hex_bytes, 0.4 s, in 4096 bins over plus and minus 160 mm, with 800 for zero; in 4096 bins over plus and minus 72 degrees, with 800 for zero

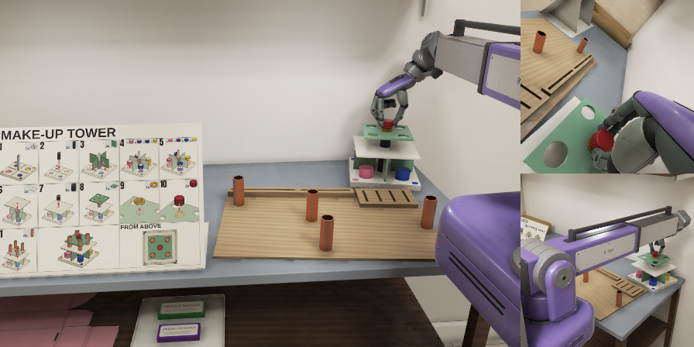R 357 366 1226, 0 100 0, -100 0 8, 22, tips 16 28 122, 24 65 123, 6 66 122, -8 30 76, -17 31 67. Base. Camera 538, 0 39 92, 100 1 0

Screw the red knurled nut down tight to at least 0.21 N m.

7FE7FF8078037FCAD9EB18008008008008008008008008008037F07C880C7EC7B2800800800
